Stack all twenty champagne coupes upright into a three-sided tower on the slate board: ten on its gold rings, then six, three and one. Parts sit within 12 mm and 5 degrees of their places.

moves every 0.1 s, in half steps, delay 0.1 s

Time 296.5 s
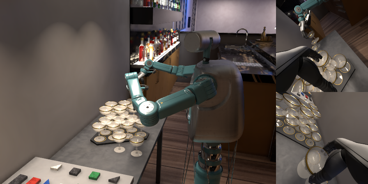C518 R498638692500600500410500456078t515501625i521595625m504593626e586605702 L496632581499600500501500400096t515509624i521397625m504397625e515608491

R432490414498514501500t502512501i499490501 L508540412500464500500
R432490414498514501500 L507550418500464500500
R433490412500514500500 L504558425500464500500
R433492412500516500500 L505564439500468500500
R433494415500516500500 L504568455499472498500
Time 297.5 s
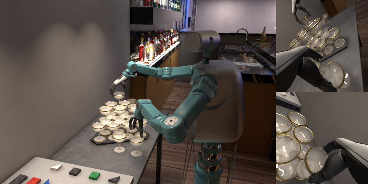C518 R464635649501600500403501477078t516501625i521595625m504592626e553602675 L498660554500600499546499411096t515509624i521397625m504397625e536610465

R486510481 L500504500
R494506492501500502500
hold
Rt500512501m501498500
hold
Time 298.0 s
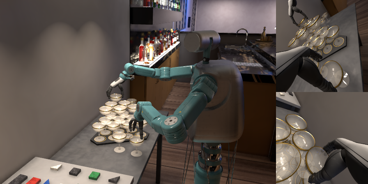C518 R461637645500600500403500477078t516501625i521595625m504592626e552602673 L498661554500600499547499412096t515509624i521397625m504397625e536610465

R501500502 L500500500
R502510503 L500512500
R502522503 L498528501
R502526503 L501536502
R501522504 L501536502t500496500i500503500m500503500
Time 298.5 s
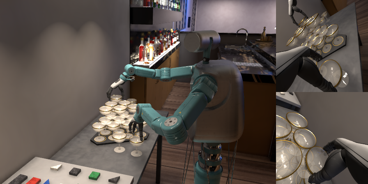C518 R462640646500600500403500477078t515501625i521595625m504593626e553604673 L498666554500600499546499411096t515509624i521397625m504397625e536612466

R502514503 L500530500t500494500i500506500m500508500
R501512502t500509501i499493501m500499500 L499524498t500495500m500505500
Rt500503500i500498500 L500514500t500495500i500505500m500505500
R500504500t500499500i500501500m500501500 L500508500t500499500i500501500m501500500
Rt500499500i500501500m500502500 Lt500494501i500503501m500502500
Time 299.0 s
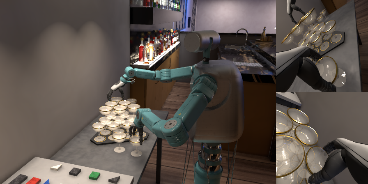C518 R462643646500600500403500477080t515500625i521596625m504593626e553606673 L498671554500600500547500411083t515503624i521404625m504404625e537614466

Rt500498500i500502500m500502500 Lt500489501i499506501m500503500
Rt500498500i500502500m500503500 Lt500486501i499509501m500504500
Rt500494500i500505500m500507500 Lm500504500
Rt500494500m500508500 Lt500486501i500510501m500506500
Rt500496499
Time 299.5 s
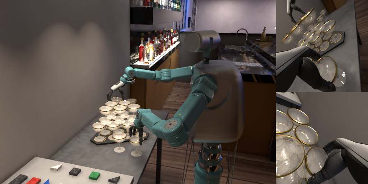C518 R462643646500600500403500477094t515493624i521602625m504600626e553606673 L498671554500600499547500411080t515500624i521405626m504405625e537614466

R500498500 L500498500m500505500
R500488500 L500490500
R500476500t500499500 L500476500
R500464500 L500456500
R504460505 L500438503
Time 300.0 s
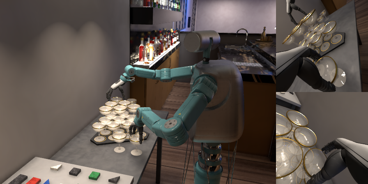C518 R462639646500600500403500477096t515491624i521603625m504603626e553604673 L498666554500600499546499411080t515500624i521405626m504405625e536612466

R510466520 L498418504500498500500
R518478541 L498404507
R527492564 L497396512500496500500
R535504581 L496394518500496500500
R541514594 L493396528500496500500
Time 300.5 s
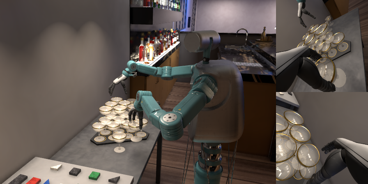C518 R468634659500600500403500477096t515491624i521603625m504603626e559603682 L497641556500600500549500413079t515500625i522407626m504405625e531606467

R543520600e552506554 L490400534500496500500
R542534598 L487406547500494500500
R539546590 L483412557500494500500
R533564575 L479428573500496500500
R525576558 L474444586500496500500
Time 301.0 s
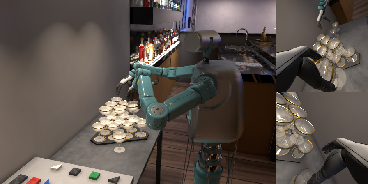C518 R478644683500600500403500477096t515491624i521603625m504603626e572607693 L494617570500600499553499415078t515499625i522408626m504405625e516601485

R517576537 L471464596500494500500e451476598
R508568521500502500500 L471480598500494500500
R503552508 L470490601501494502500
R501534502 L470494601501496502500t501487501i499506500m501506500
R500516500 L471496596501496502500
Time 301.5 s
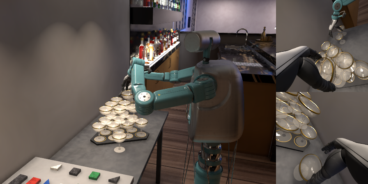C518 R480660689500600500402500478096t515491624i521603625m504603626e575613692 L486612596501600499557499418078t515499625i522408626m504405625e506596512

L474498586
L479498570501498502500
L485500553
L488500534
L493502518
